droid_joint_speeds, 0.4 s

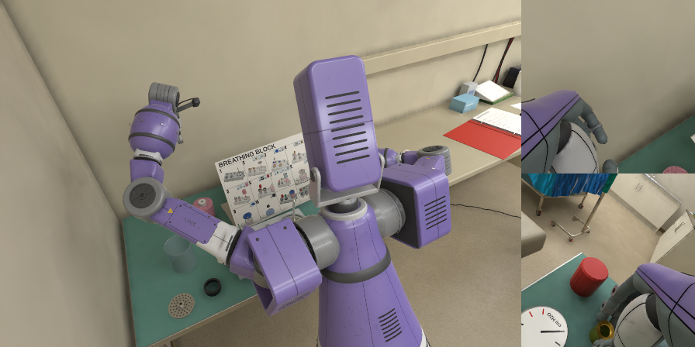R joints 88 69 -92 105 92 -102 -152, 303 -362 19, 0 0 -100, -99 -17 0, 17, tips 15 27 124, 24 60 126, 7 59 125, -10 40 66. L joints 131 45 -75 75 78 -89 29, 599 263 423, 0 0 -100, -100 0 0, 12, tips 17 -28 106, 17 -66 108, 6 -43 74, -10 -41 66. Torso joints 469. Base. Camera -296 345 910, 73 -30 -61, -43 -90 -7

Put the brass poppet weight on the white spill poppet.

[0.06, 0.05, 0.06, 0.05, 0.10, -0.07, 0.07, 0.99, 0.000, 0.004, 0.000, -0.002, -0.003, 0.000, 0.000, -0.002, -0.001, 0.000, 0.000, -0.010, 0.00, 0.00, 0.00, 0.00, 0.00, 0.00, 0.00, 0.87, 0.000, 0.000, 0.000, 0.000, 0.000, 0.000, 0.000, 0.000, 0.000, 0.000, 0.000, 0.000, 0.000, 0.000, 0.000, 0.000]
